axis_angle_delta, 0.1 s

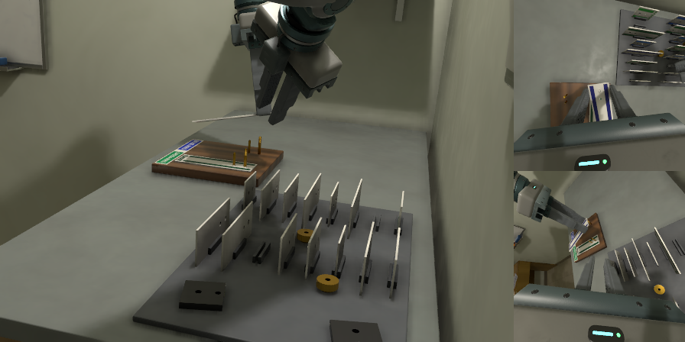R 602 -324 174, 8 69 -72, 40 -68 -61, 22. L 660 -144 135, 7 -27 -96, -40 -89 22, 50. Base. Camera 291 -1109 338, 33 89 -30, 94 -33 6

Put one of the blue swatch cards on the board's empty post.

right position: 2.1 -0.8 -1.9; rotation: -0.82 -0.15 0.55 16.3
left position: 1.9 6.6 -3.0; rotation: 0.83 0.13 -0.55 14.6; gripper: 4.4
base: 0.0 0.0 0.0
